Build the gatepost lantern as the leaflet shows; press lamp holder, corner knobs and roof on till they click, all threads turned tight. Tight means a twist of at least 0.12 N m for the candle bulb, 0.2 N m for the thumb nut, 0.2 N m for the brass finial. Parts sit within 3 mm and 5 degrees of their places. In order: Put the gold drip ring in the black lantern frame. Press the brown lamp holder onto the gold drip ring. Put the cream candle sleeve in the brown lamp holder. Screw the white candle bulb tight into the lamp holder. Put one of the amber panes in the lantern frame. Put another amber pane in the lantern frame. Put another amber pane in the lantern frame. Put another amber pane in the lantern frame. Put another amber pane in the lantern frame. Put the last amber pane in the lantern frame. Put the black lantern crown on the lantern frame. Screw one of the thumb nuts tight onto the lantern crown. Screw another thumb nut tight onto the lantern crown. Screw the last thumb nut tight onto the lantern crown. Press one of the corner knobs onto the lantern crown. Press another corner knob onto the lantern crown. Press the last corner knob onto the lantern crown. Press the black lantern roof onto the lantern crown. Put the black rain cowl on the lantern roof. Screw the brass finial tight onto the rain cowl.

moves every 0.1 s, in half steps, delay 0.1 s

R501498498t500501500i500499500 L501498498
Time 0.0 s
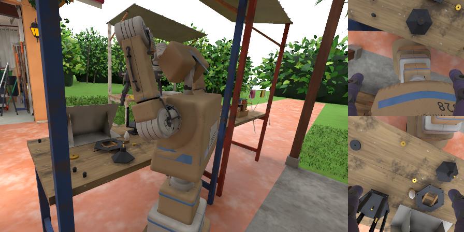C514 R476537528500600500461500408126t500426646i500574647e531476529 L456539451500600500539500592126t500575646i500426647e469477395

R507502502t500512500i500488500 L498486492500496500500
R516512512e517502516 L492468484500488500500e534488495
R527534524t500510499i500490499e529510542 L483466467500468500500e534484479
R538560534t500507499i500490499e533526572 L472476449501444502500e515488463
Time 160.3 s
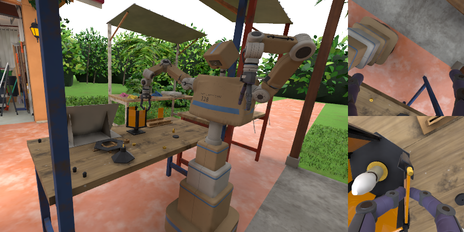C514 R449583601503600500596497528001t500492646i500510647e484486633 L587531442500600500485500401126t500575646i500426647e642463449

Rt500491500i500507500
R504496499t500493500i500505500
Ri500502500
hold
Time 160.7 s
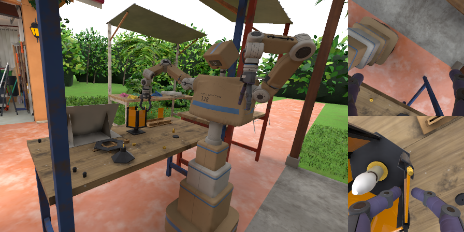C514 R449583601503600499596497528015t500484646i500516647e484486633 L587531442500600500485500401126t500575646i500426647e642463449

hold
R502470501
R502442501t500499500i500502500
R505426505
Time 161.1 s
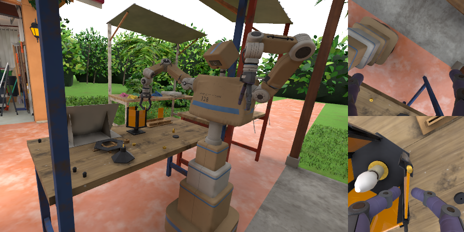C514 R449579601503600499596497528015t500484646i500515647e484485633 L587531442500600500485500401126t500575646i500426647e642463449

R507424513500502500500t500499500
R513438534500506500500
R520456561502512499500
R528480590502522499500
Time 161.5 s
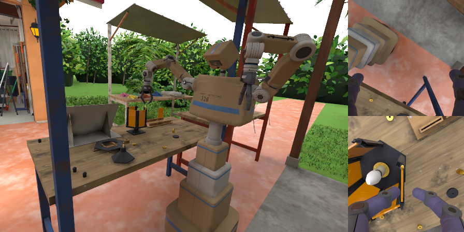C514 R450565606503600499597497525018t500483646i500517647e492477634 L587531442500600500485500401126t500575646i500426647e642462449

R533494611500532500500
R536506621500538500500
R537512620502538501500
R537514619502538501500
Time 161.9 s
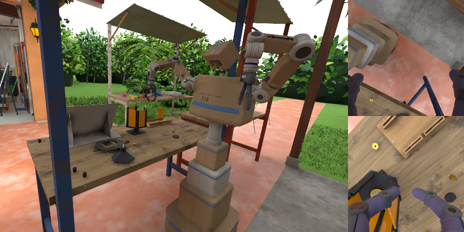C514 R456565630502600498600498501018t500483646i500517647e504477644 L587530443500600500485500401126t500575646i500426647e642463449

R536512621502540501500
R536514623504540501500
R536514623504540501500
R536512621502538501500
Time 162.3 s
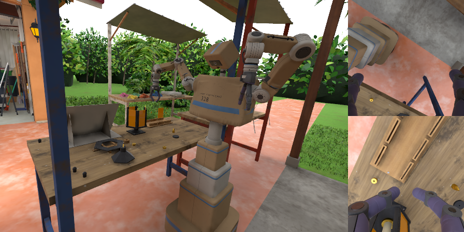C514 R464570660501600498595498468018t500483646i500517647e514480651 L587531442500600500485500401126t500575646i500426647e641463449

R536514623502540501500
R537516619504538501500
R535518619504538501500
R532524607504534501500
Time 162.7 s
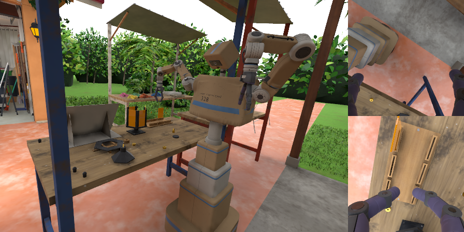C514 R470573682500600498584499446018t500483646i500517647e515484653 L587531442500600500485500401126t500575646i500426647e641463449

R527530594504528501500
R520538569504518499500
R512542546504510499500
R506538523
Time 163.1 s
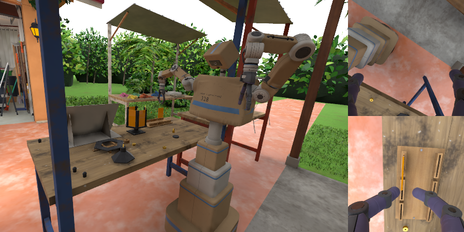C514 R475581701500600499573499431018t500483646i500517647e509494656 L587531442500600500485500401126t500575646i500426647e641463449

R502528508
R502514501
hold
R502498499
